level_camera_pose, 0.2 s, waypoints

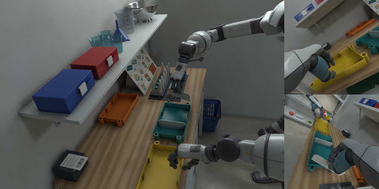R 142 748 1129, -4 100 -1, -66 -4 -75, 0, tips 21 48 152, 33 67 154, 9 67 153. L 76 794 608, -32 94 10, 90 34 -29, 20, tips 21 -38 153, 34 -78 155, 9 -79 155. Base. Camera 883, -6 55 83, 99 12 0
R535687532496600499434496425000t500500500i500500500m500500500 L519698402468594510590534471020t500500500i500500500m500500500 B500500500

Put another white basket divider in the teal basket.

R528689513496600496459495409000t502516494i499494497m499493497 L519698402467594510590534472021i500500499
